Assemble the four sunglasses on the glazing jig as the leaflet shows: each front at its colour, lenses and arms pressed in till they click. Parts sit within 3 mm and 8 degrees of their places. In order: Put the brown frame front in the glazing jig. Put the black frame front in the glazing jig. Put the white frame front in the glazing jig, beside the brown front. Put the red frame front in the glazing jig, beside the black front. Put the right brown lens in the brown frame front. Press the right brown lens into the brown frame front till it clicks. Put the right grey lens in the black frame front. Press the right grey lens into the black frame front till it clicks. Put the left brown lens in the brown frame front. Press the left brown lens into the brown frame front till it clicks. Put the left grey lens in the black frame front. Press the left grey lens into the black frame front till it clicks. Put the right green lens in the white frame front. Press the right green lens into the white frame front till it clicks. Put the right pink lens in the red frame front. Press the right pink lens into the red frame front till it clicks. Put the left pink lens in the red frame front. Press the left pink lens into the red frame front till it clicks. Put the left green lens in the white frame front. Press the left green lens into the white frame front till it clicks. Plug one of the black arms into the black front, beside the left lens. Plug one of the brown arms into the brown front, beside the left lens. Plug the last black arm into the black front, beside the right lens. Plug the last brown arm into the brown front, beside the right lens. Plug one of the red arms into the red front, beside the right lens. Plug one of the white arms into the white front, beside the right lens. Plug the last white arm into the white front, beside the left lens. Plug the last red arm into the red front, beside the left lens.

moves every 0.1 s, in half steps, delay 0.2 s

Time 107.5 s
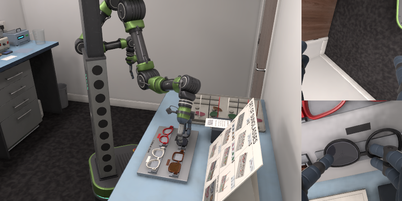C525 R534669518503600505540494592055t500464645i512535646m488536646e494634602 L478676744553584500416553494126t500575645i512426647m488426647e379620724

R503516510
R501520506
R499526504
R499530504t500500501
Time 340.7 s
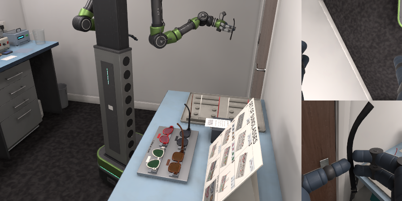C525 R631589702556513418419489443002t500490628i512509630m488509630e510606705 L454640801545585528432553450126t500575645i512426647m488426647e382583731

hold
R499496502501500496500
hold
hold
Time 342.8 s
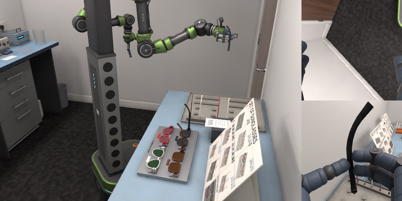C525 R594584598517509402401500483002t500489628i512509630m488508630e482606646 L475640759553585506417553484126t500575645i512426647m488426647e379583728

B462479422
B464480426
B466481432
B470483438
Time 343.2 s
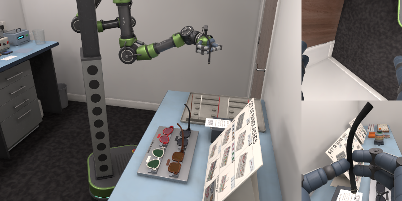C525 R555584550494509401400500506002t500489628i512509630m488508630e458606623 L478640735553585493416553504126t500575645i512426647m488426647e377583727

B473485445
B477487453
Rt500507497m500495498 B482489462
B487492472
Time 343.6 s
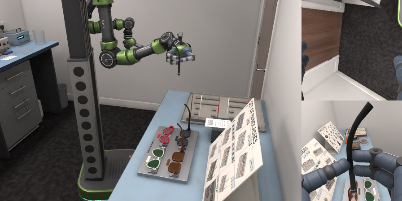C525 R519584521476510403403500524002t500489628i512509630m488508630e438606611 L475640716551584484418553519126t500575645i512426647m488426647e376583726

B492495482
B496497492
hold
hold
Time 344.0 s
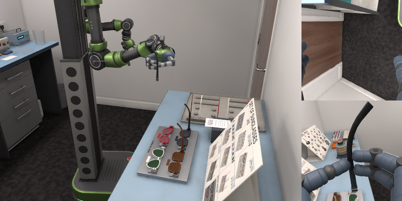C525 R502584511469509405405501531002t500489629i512509630m488509630e431606607 L474640709550584480419554526126t500575645i512426647m488426647e375583726

hold
hold
hold
hold
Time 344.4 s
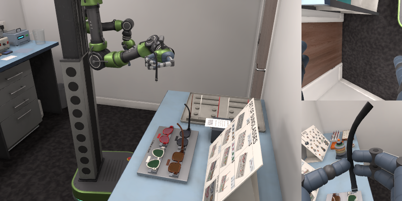C525 R503584511469509405405500531002t500490629i512509630m488509630e431606607 L474640709550585480419553525126t500575645i512426647m488426647e375583726

R497504500 L497504500
R499512502e500512500 L500512500e500512500
R499522502e500524500 L499524502e500524500
R500534500e501538498 L500534500e500538500
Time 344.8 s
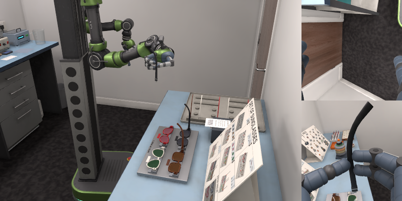C525 R502584511469509405405500531002t500490629i512509630m488509630e431606607 L474640709550584480419553525126t500575645i512426647m488426647e375583726

R500544500e501546498 L499546502e500546500
R500556500e500552500 L499556502e500552500
R499566502e496556502 L499566502e500556500
R499564502e497558500 L500564500e500558500
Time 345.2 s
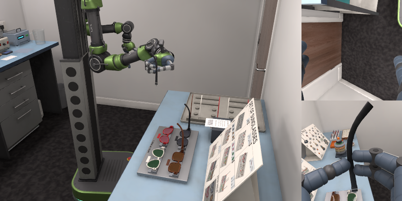C525 R503590511469509405405500531002t500490629i512509630m488509630e431613607 L474646709550584480419553525126t500575645i512426647m488426647e375590726

R499562502e497558500 L500564500e500558500
R499558502e500556500 L500560500e500558500
R499558502e500556500 L499558502e500556500
R499554502e500556500 L499554502e500556500
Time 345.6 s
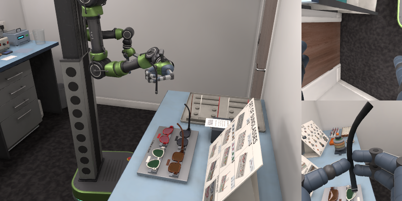C525 R503601511469509405405500531002t500489629i512509630m488509630e430622607 L474657709550584480419553525126t500575645i512426647m488426647e375599726

R500554500t500506496i500495498m500494496e500556500 L499554502e500556500
R498552499e500556500 L497554500e500556500
R498556499e500556500 L498556499e500556500
R499554502e500556500 L500554500e500556500
